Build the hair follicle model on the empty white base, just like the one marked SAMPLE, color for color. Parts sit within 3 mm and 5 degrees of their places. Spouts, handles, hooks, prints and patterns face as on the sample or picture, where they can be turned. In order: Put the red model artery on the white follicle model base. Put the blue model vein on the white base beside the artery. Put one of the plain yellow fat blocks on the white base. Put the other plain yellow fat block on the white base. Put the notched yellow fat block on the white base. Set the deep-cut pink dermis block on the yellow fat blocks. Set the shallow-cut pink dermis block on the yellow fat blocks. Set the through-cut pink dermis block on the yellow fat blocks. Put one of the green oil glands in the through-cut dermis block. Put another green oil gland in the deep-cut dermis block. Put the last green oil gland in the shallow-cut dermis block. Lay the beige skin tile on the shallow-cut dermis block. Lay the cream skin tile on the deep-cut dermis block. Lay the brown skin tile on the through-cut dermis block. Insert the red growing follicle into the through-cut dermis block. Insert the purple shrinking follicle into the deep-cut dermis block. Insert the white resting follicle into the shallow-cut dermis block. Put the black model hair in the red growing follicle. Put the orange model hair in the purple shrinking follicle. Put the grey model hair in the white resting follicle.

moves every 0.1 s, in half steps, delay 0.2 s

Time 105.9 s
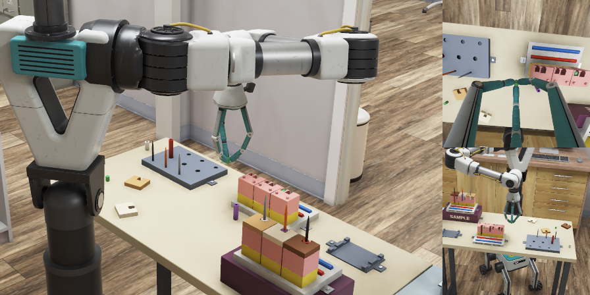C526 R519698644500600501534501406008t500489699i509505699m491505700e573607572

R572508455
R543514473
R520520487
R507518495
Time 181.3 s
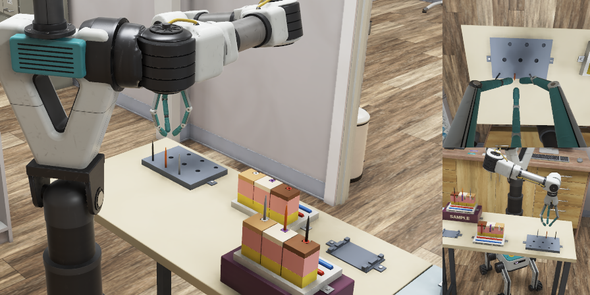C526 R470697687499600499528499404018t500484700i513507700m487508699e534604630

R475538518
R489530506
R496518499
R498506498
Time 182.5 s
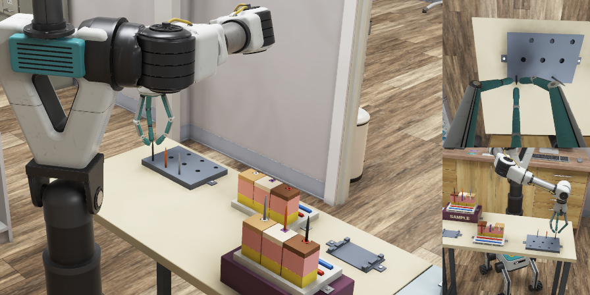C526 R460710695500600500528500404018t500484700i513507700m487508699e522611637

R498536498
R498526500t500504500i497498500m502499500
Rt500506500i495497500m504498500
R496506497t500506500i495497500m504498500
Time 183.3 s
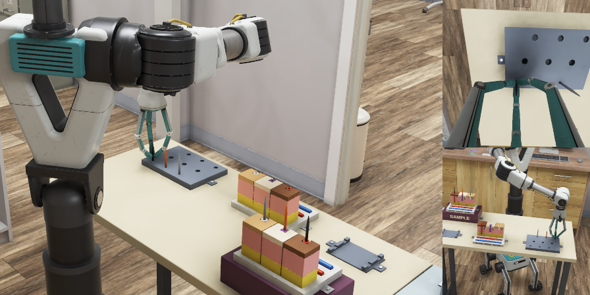C526 R460720695500600500528500404004t500493700i507504700m492505700e520617637

Rt500503498i495497497m504497498
hold
Ri496497498m504498498
hold
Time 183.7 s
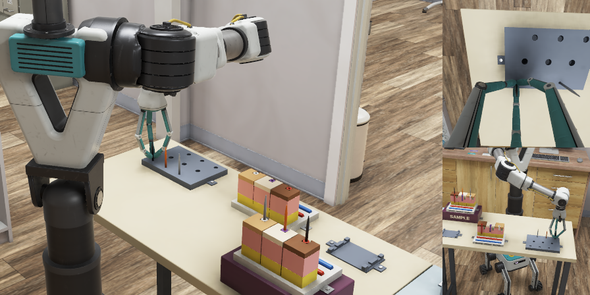C526 R460720695500600500528500404002t500494700i506504700m492505700e520617637

hold
R496492499
R496484499
R496470499
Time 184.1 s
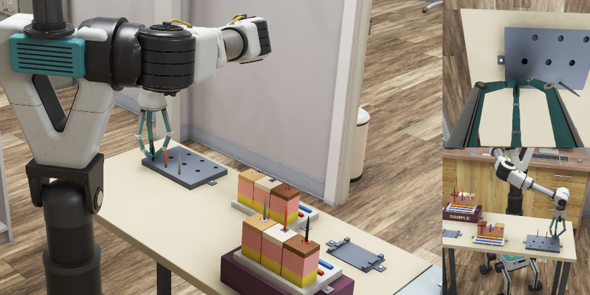C526 R460720695500600500528500404002t500494699i506503699m492505699e520617637

R499458496
R506442491
R517426481
R538408466
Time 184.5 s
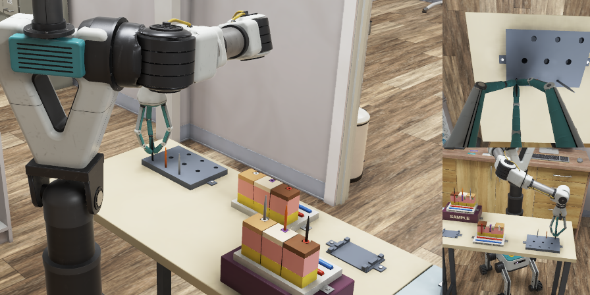C526 R460715695500600500528500404002t500494699i506503699m492505699e521615637

R562396447
R588392425
R604396410
R616410400e621446395
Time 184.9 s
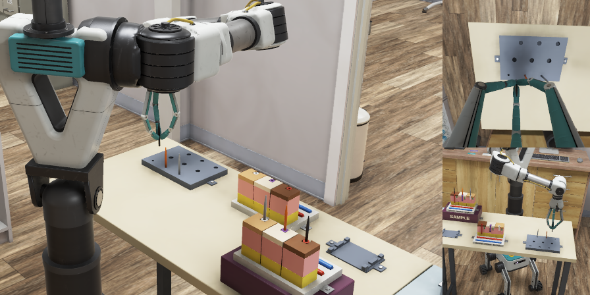C526 R469698688500600501528501404002t500494699i506503699m492505699e534605631

R621422395
R623440395
R621456395
R621472395i496498499
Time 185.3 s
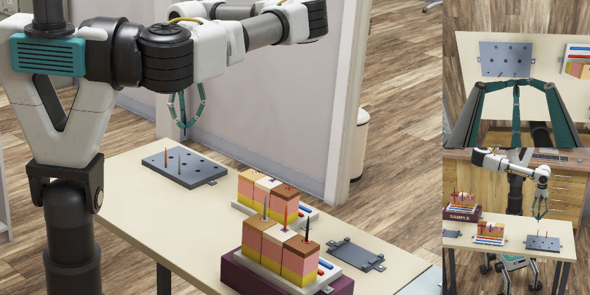C526 R489685672500600501528501404002t500494699i506503699m492505699e554597612

R621484395
R621492395
R621496397
R623498397
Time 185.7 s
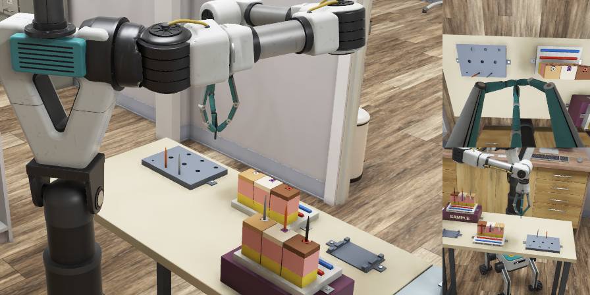C526 R507682657500600501528501404002t500494699i506504700m492505699e565596595

R623498397
R621500395
R619506396
R607520406
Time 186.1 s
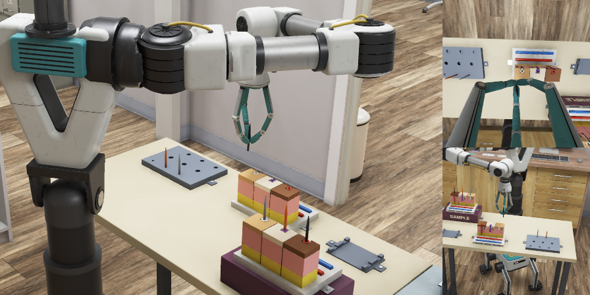C526 R530682638500600501528501404002t500494699i506504700m492505699e575600561

R592536420
R567552440
R545560459
R522552477
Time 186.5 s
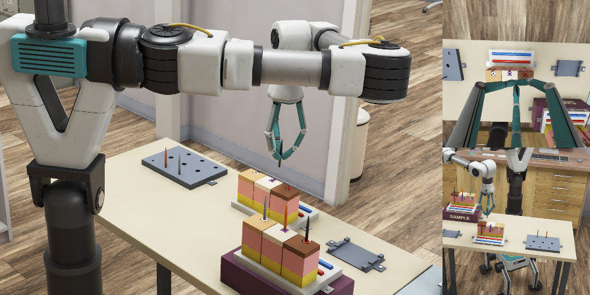C526 R546686625500600500528501404002t500494699i506504700m492505699e575602543

R510538489
hold
R498506500
R496500499
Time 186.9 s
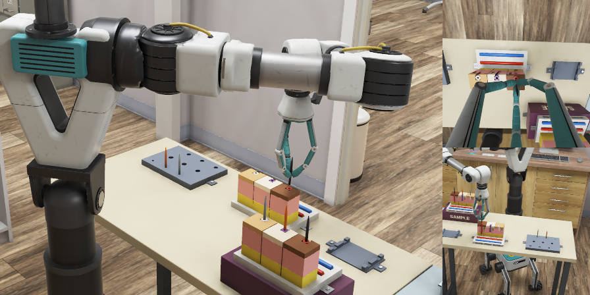C526 R551695621500600500528500404002t500494699i506504700m492505699e574604537

hold
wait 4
R496498501498500498500
R493500503495500495500
R493502503
